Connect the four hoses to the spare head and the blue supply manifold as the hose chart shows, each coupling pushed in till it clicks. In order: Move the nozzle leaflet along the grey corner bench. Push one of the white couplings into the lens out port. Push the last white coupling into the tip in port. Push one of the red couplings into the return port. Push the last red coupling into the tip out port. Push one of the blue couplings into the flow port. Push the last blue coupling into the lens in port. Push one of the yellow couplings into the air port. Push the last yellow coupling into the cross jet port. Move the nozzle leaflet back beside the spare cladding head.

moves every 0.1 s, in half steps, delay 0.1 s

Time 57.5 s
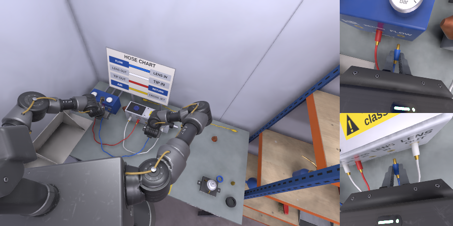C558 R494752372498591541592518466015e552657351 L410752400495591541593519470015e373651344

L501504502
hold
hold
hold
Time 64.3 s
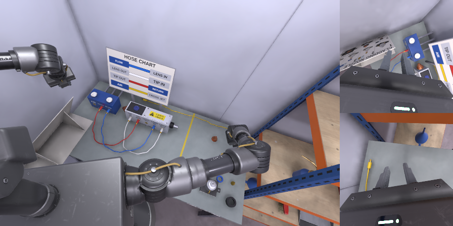C558 R639744351556582512507510401037e593641299 L381669391473591532580502560027e359585330

R517508504501506497500
R503504503 L496502500
R500500500500500500500 L497500499
hold
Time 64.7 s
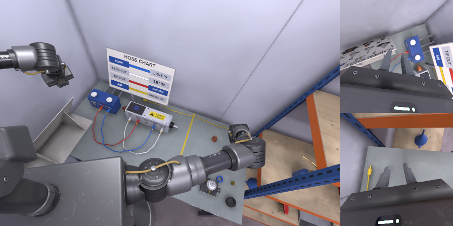C558 R643745352557581511503511401037e592643303 L380669391472591531578502563027e358585330

hold
hold
hold
R498500501
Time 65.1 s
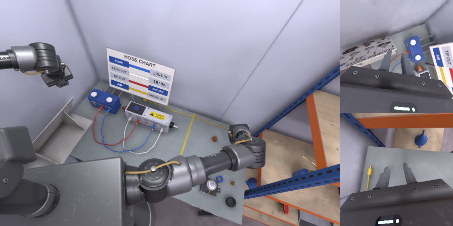C558 R643745352557581511504510401037e592643303 L380669391472591531578502563027e358585330

L500500500
hold
hold
R497498503 L497500499 B503500501
B514500505
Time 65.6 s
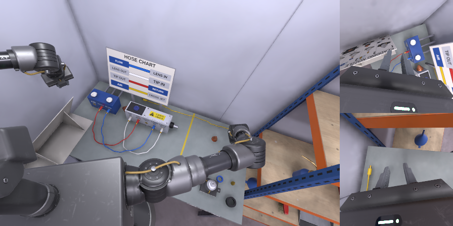C558 R643745352557581511504510401037e592643303 L380669391472591531578502563027e358585330

R497500503 B529500512
B539501518
B539501518
B529500513
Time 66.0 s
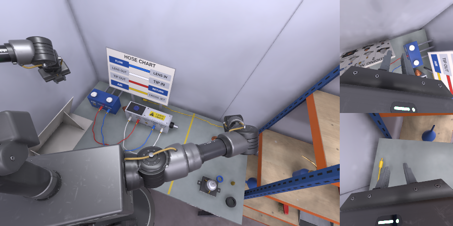C558 R636745372556582513508511401037e588643317 L372668400471591531575502566027e354585337

B513500504
hold
hold
R507496478
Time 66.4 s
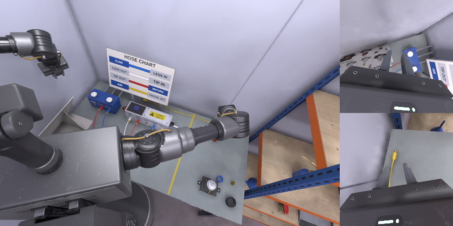C558 R633746382557581513509510401037e586643327 L368670407471591529574503567027e350584342

hold
hold
hold
hold
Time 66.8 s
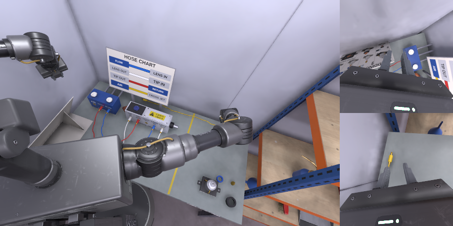C558 R634745379556581514509511401037e585643327 L369669404470591530574502567027e350585342

hold
hold
hold
R510508509
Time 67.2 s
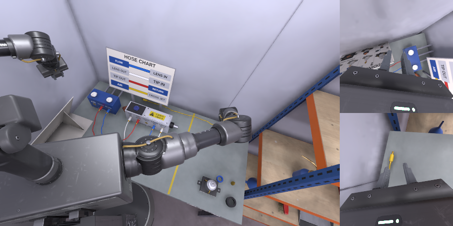C558 R634745379556581514509511401037e585643328 L369668404470591530574502567027e350585342

R524518523
R535526525
R539528519
R540532515
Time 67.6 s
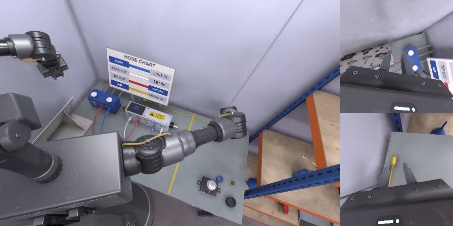C558 R639749383556582513509510401037e583646332 L368669405470591530574502567027e350585342

R535534514
R527538515
R521542516
R512540510
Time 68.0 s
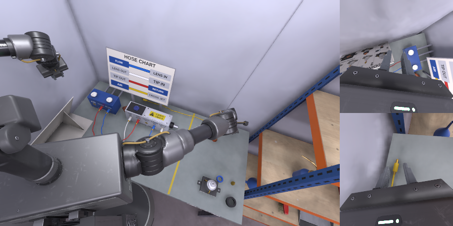C558 R645756386556582514509510401037e577656340 L369669404470591530574502567027e350585342

R508536503
R504524500
R501516497
R500506500
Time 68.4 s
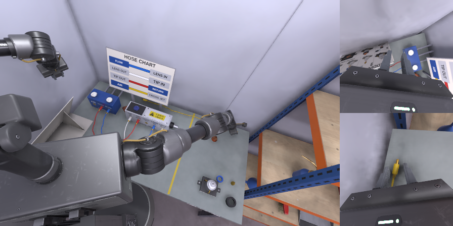C558 R647763387556582514509510401037e571667344 L369669405470591530574502567027e350585342

hold
hold
R499500498500502500463
hold
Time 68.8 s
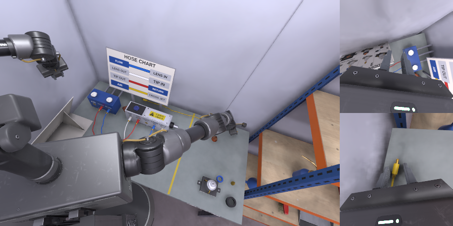C558 R647763387556581514509510401037e570668344 L369669405470591530574502567027e350585342

hold
hold
hold
hold
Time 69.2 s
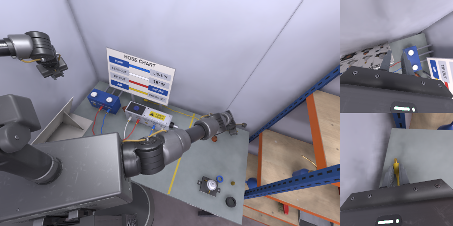C558 R647763387557581513508511401015e570668344 L368669405470591530574502567027e350585342

hold
L500500500
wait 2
R500500500500498500510
R500500500500498500508
hold
